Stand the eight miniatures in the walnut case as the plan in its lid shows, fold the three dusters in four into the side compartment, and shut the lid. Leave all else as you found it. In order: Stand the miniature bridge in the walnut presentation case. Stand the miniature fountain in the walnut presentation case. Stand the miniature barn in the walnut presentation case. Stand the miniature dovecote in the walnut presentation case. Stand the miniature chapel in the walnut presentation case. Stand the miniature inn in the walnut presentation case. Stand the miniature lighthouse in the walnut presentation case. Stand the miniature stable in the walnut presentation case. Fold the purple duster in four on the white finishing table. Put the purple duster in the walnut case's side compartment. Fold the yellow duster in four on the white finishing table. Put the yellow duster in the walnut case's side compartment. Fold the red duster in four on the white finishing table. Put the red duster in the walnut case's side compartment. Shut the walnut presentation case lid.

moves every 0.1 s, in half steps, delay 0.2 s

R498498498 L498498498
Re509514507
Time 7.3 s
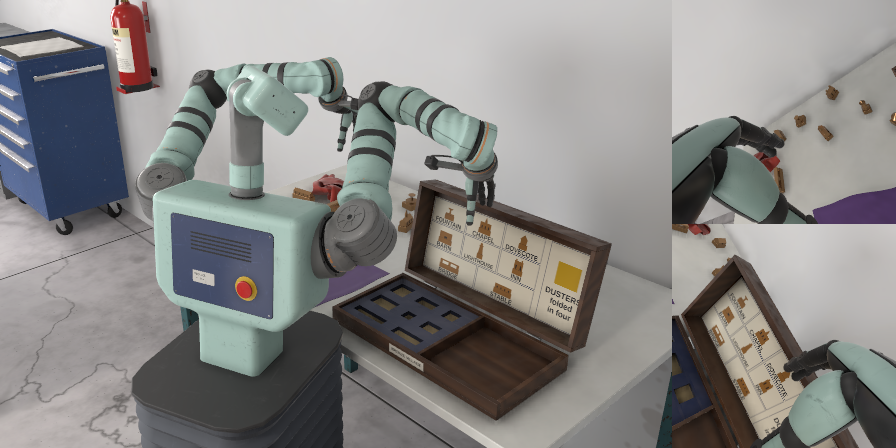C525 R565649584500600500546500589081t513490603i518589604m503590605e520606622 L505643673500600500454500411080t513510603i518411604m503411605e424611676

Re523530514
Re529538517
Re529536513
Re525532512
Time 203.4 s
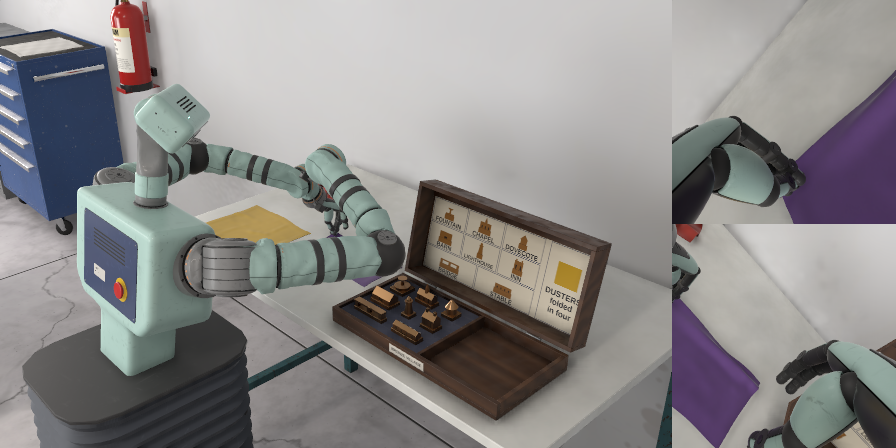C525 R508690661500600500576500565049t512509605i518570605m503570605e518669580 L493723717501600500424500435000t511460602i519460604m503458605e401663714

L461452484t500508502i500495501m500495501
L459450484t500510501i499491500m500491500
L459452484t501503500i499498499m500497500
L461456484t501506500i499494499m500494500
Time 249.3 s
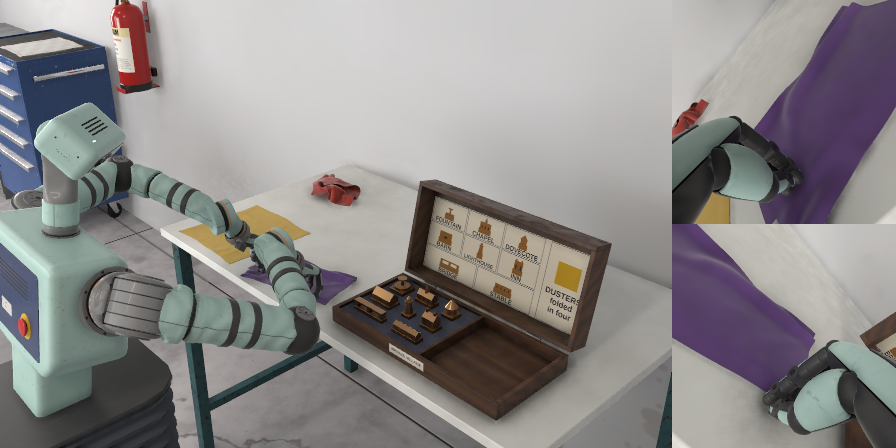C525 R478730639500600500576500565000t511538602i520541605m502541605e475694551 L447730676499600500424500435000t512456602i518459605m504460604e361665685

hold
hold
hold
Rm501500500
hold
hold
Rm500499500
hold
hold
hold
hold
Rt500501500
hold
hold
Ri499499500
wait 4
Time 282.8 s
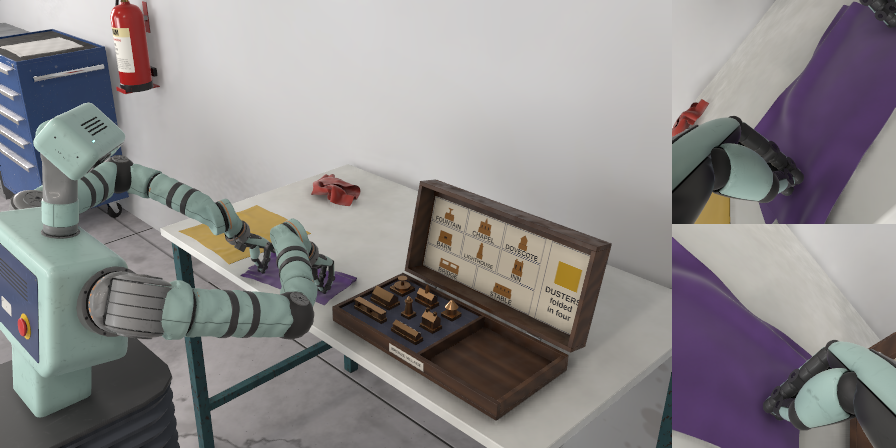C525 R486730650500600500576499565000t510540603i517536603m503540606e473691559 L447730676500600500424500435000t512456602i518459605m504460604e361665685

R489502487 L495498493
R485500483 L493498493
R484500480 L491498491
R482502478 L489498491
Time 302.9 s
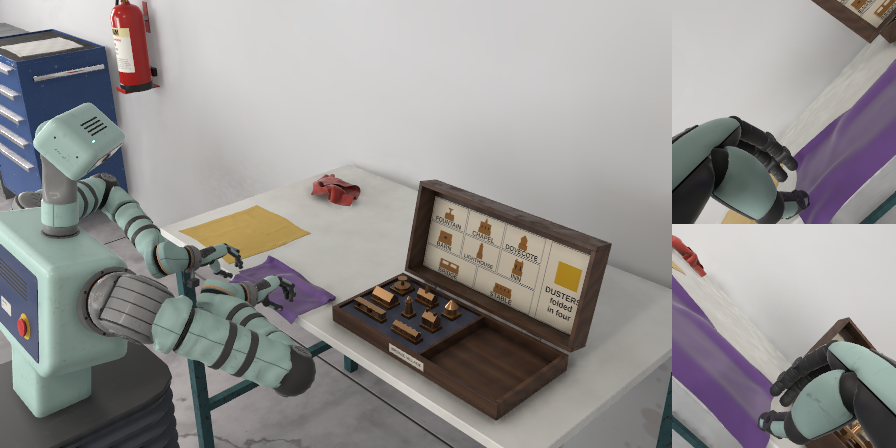C525 R464724624547579540560438551018t513524605i518555605m503555606e473706533 L430723664547579540440562449021t512478604i518444606m503444605e348680687

R486510481522500474500t500498500i500501500m500501500e489516487 L479510486522500474500t500501500i500499500m500499500
R488512481522500474500t500493500i500507500m500507500e489516491 L481512486522500474500t500506500i500494500m500494500
R489512485522500474500t500499500i500501500m500501500e488518495 L485516491522498474500t500502500i500499500m500499500
R493516491522500474500t500494500i500506500m500506500e486518501 L491518493522500474500t500507500i500494500m500494500e488556477
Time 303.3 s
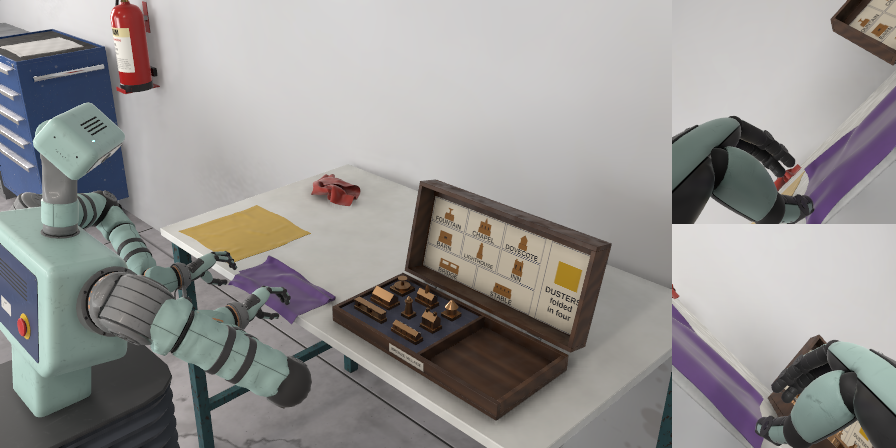C525 R461726620560560552546420539027t512520605i518559605m503559606e471710530 L426725661561560552454580460030t513482604i518439606m503439605e346690684

R496520496522500474500t500499500i500501500m500501500e484518505 L496522496522500476500t500502500i500499500m500499500e484558474
R498522498520500476500t500493500i500506500m500506500e483518509 L498524500522500476500t500506500i500494500m500494500e488554473
R502522502520500478500t500498500i500501500m500501500 L502522502522500476500t500501500i500499500m500499500e494546473
R513514511516500483500t500493500i500506500m500506500 L511514509516500483500t500505500i500495500m500495500e504528482
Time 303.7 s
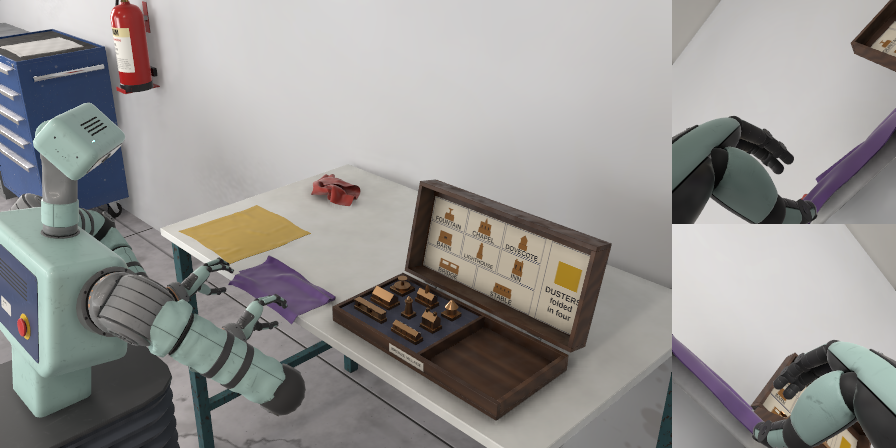C525 R461730620570538560529408525035t512516605i518563606m503564606e468714531 L426730661570538560471592475039t512487605i518435606m503435605e343703678

R521506516507500491500t500494500i500506500m500505500 L521506516507500491500e507512491
R521502516502500496500 L520502518502500496500e505506494
R519500514502500498500 L517500516502500498500e504504496
R513498511 L513498511502500498500
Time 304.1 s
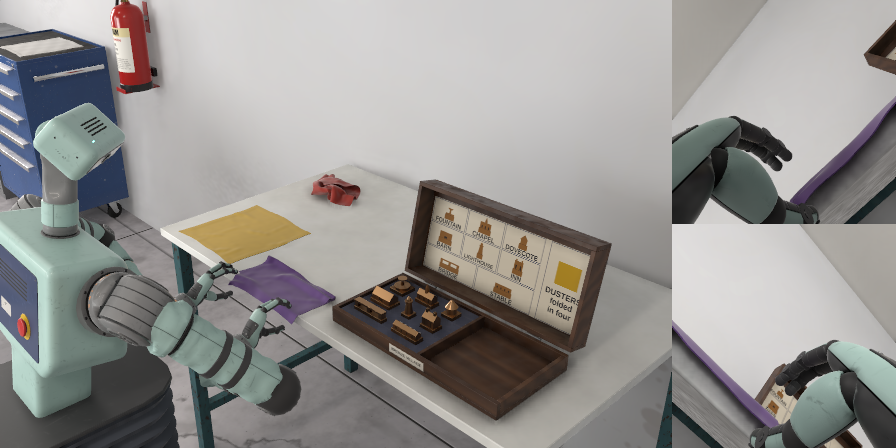C525 R465732623573527563521404518048t512509605i518570606m503570606e466715534 L430732664573527563479596482048t512491605i518430606m503430605e343707675

R507498507 L509498507
R504498502500500500500
hold
hold
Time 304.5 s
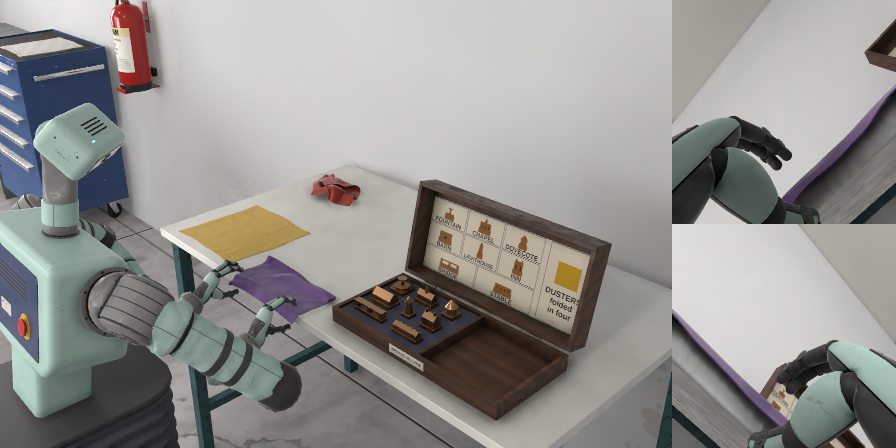C525 R467732625573527563520404517050t512508605i518571606m503570606e467714535 L432732666573526563480597483049t512491605i518430606m503430605e344707675

Rt501503500i500498500m500497500 Lt500496500i500502500m501503500
R498496500t501505500i500495500m500495500 Li500504500m501505500
L500496500m500504500
Rt500505499m500498499 Lt501495500m500501500
Rt501515498i499491499m500495499 Lt501486498i500508499m500504499
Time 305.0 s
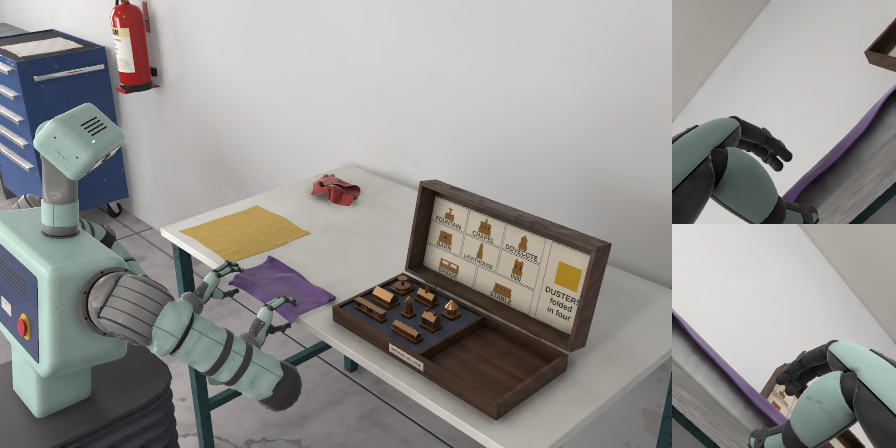C525 R467732625573527563520404517043t513512605i518567606m503566606e467714535 L432732666573526563480597483042t512488605i518433606m504434605e344707675

Rt500503500i500497500m500497500 Lt500497499i500503499m500502499
R500496498t500501500i500498500m500499500 Lt501488498i500510498m500507499
Rt500507499i500494499m500496499 Lt500502501i500501500m500503500
Rt499500500i500498500m500498500 Lt500492499i500506499
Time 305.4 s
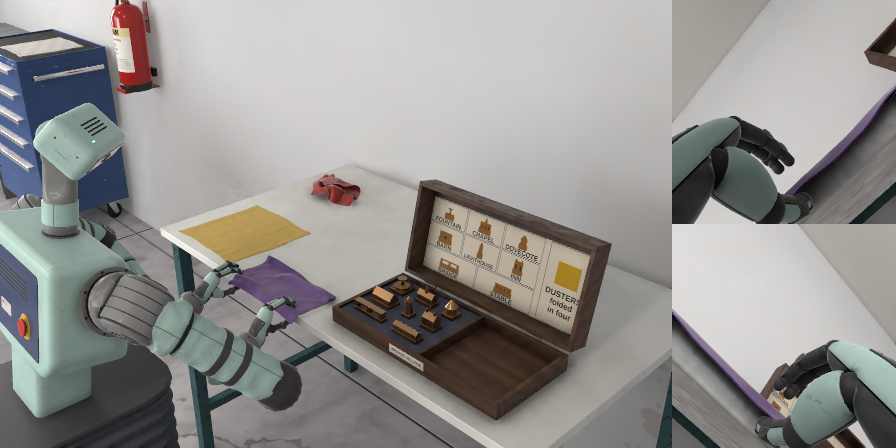C525 R467732625573527563520404517032t513518604i518562605m503563605e467714535 L432732666573526563480597483029t513480603i518439605m504437605e344707675

Rt500505499i500496499m500497499 Lt499503501i500499501
R500496500t500498501i500500501m500499501 Lt499500501i500502501m500504501
Rt500501500i500499500 L500496500
Rt501512497i500492498m500496499 Lt500499500i500501500m500500501
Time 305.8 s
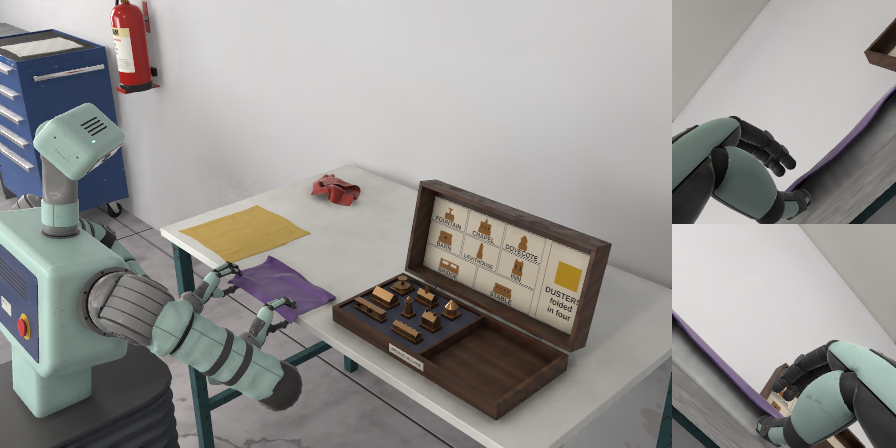C525 R467732625573527563520404517025t513522604i518558605m503560605e467714535 L432732666573526563480597483025t513478604i518442605m504440605e344707675

R498496498t500501500i500498500m500498500 L498496498t501488497i500507498m500503499
Rt500504499i500497499m500498499 L498496498t500499500i500501500m500501500
Rt501512497i499492498m500495499 Lt500502500i500499500
Rt499499502i500499501m500496501 Lt500502501i500500501m500502500
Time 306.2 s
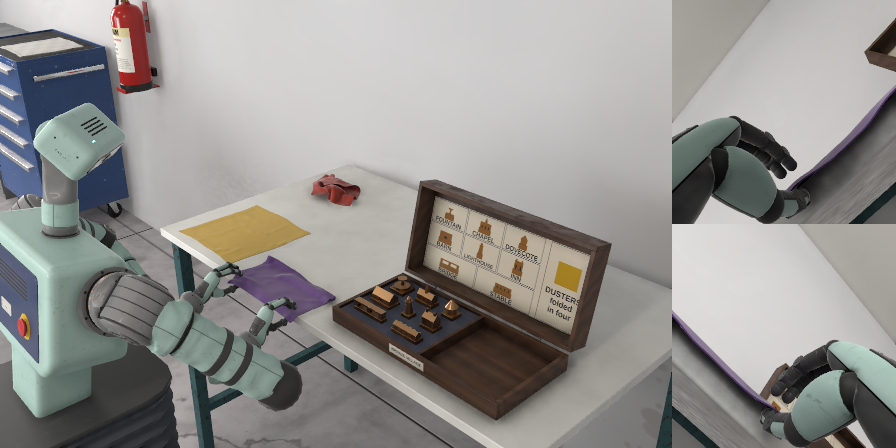C525 R467732625573527563520404517018t513526603i518555605m503558605e467714535 L432732666573526563480596483015t513472603i518446605m504443605e344707675

Rt499497502i500500502m500497501 Lt500499500i500501500m500501500
R500496500t499496501i500503501m500501500 Lt501487497i500509498m500504499
Rt500497500i500501500m500498500 Lt500499500i500502500m500501500
Rt500499500 Lt501489497i499508498m500505499
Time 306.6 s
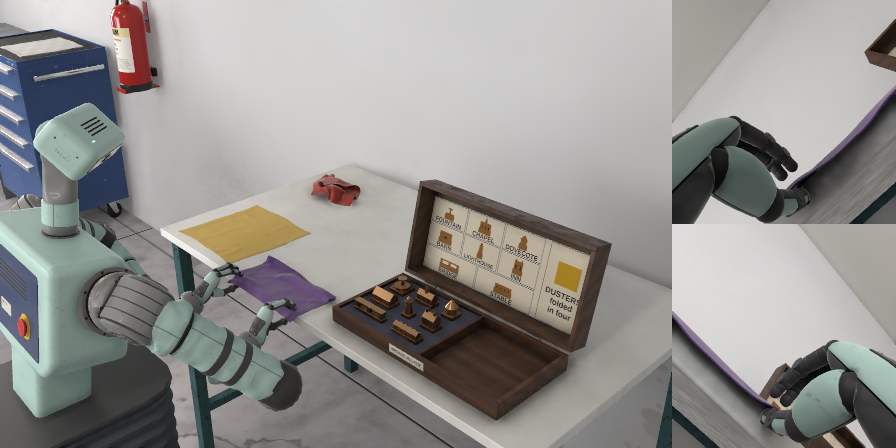C525 R467732625573527563520404517014t513527604i517553605m503554605e467714535 L432732666573526563480597483014t513473604i518447605m504444605e344707675

R498496498 Lt499505501i500498501m500502500
Rt500501500i500498500m500498500 Lt500497499i500502499m500502499
Rt500503500i500499500 Lt499505502i500498501m500501500
Rt501513496i500492497m500496498 Lt500498500i500502500
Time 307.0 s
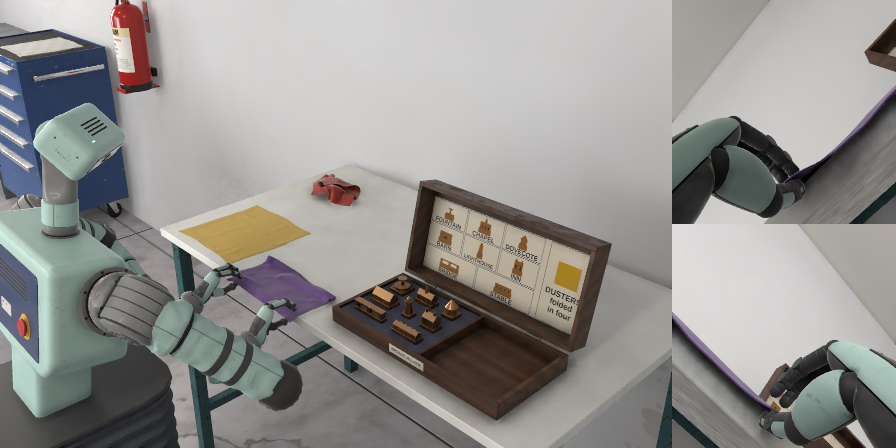C525 R467732625573527563520404517014t513526604i517553605m503552605e467714535 L432732666573526563480597483007t513469603i518450605m504448605e344707675

Rt500501500i500499500m500499500 Lt501487495i500509497m500505498
Rt501509497i500493498m500496499 Lt500501501i500500501m500501501
Rt500495502i500503502m500500501 Lt500497500i500502500m500501500
Rt500502500i500499500m500499500 Lt501491496i499506497m500502499
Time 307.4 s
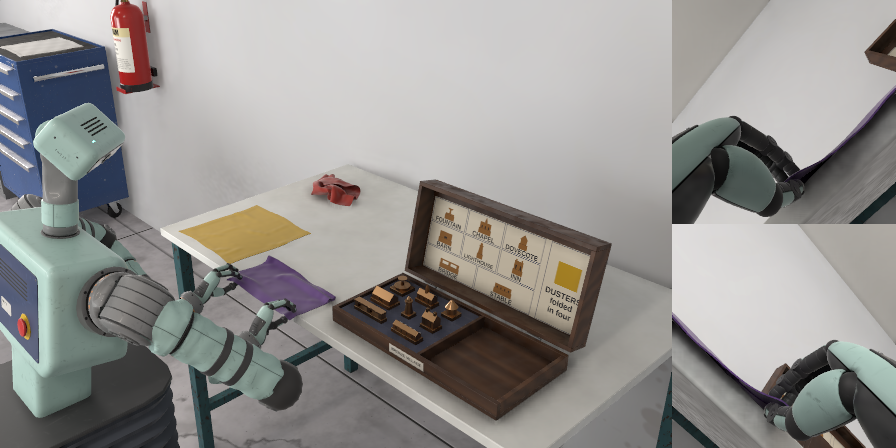C525 R467732625573527563520404517004t513533603i517548604m503550605e467714535 L432732666573526563480597483000t513465602i518454604m504451604e344707675

Rt501511496i500494497m500496498 Lt500504501i500498500m500500501
Rt502519492i499487495m501493497 Lt500504502i500499501m500501501
Rt503524487i499484493m501491496 Lt500500501i500501500m500499500
Rt503523487i499484493 Lt502485494i500510496m500504497
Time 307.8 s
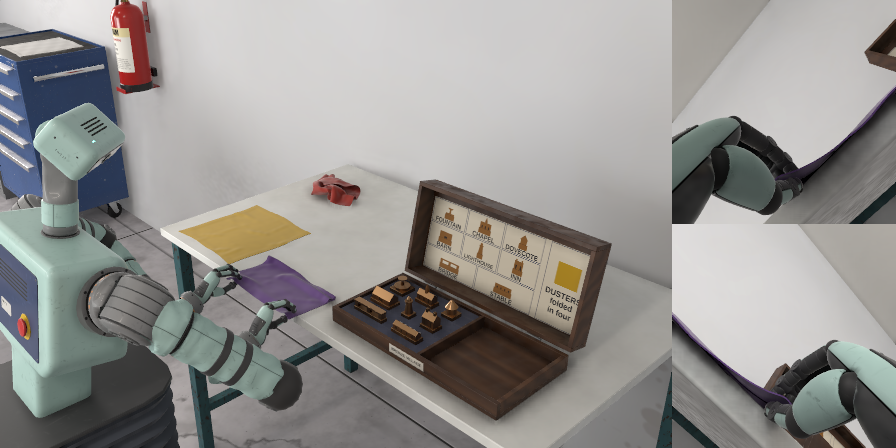C525 R467732625573527563520404517000t513536602i518547604m503546603e467714535 L432732666573526563480597483003t513467603i517452605m504451605e344707675

Rt503524487i499483492m500493497 Lt504473486i499518492m500509496
Lt500503501i500499501m500502501
Rt503525486m500493497 Lt500505502i500496502m500501503
Ri498482491 Li500496501m500501502
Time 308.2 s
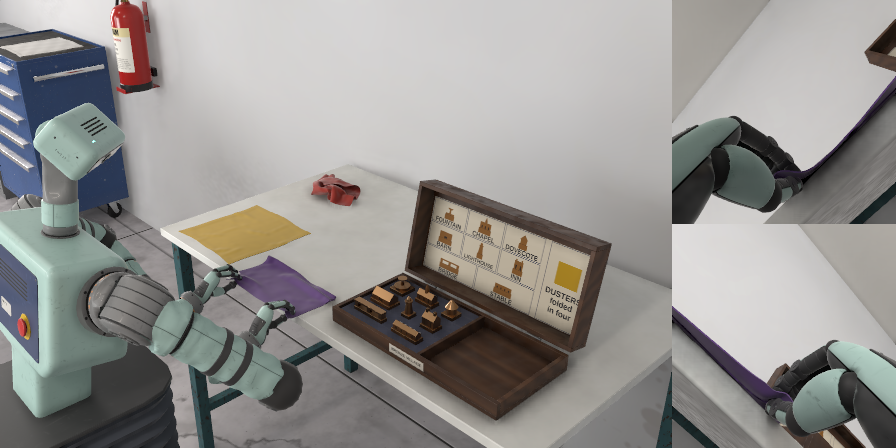C525 R467732625573527563520404517000t514537602i519546604m504543603e467714535 L432732666573526563480597483000t513464603i518455604m503455603e344707675

Rt503525485 Lm500504501
Lm500505500
Ri499481491m500494497 Lm500506500
Lt500492498i500505499m500502499
